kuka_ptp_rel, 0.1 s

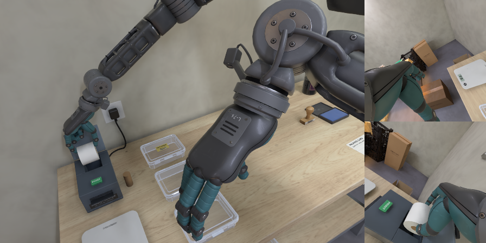R joints 30 63 -57 59 77 -22 6, 533 -610 1019, 0 1 -100, 98 -21 -1, 32, tips 14 15 124, 15 78 125, 6 45 63, -10 43 56. L joints 43 9 -68 107 9 -101 70, 454 -70 1218, 0 0 -100, -100 0 0, 96, tips 15 12 123, 21 -106 124, 4 -106 125, -13 -107 122. Torso joints 665. Base. Camera 608 90 1502, -46 -68 -57, -78 61 -10

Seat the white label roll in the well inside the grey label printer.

R: PTP_REL {A1 -0.01, A2 -0.55, A3 0.11, A4 -1.01, A5 0.91, A6 0.21, A7 -1.33}
R: GRIP(16.9)
